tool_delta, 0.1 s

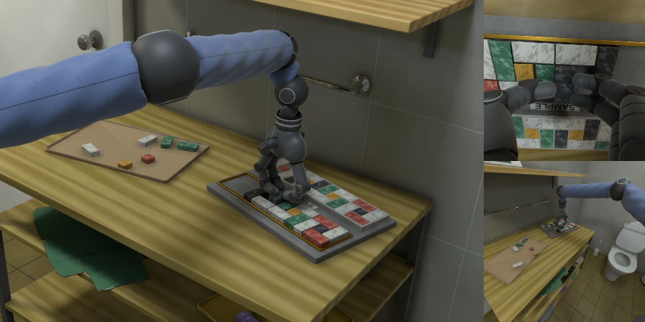R 131 749 1343, -1 100 0, -62 0 79, 20, tips 0 -22 159, 15 20 161, -15 20 160. Base. Camera 793, 2 44 90, 100 -5 0

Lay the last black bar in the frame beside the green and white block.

R500501505500500500485t500503498i500498499m500498498 B500500500
